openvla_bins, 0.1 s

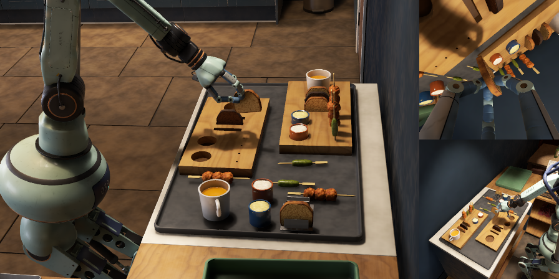R 86 -126 1926, 75 61 25, 65 -75 -12, 11, tips 0 -12 145, 16 9 146, -9 3 144. Base. Camera 1837, -7 -87 -50

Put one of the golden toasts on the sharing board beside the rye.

123 120 144 129 125 127 0 128 128 128 128 128 128 128 129 129 128 128 128
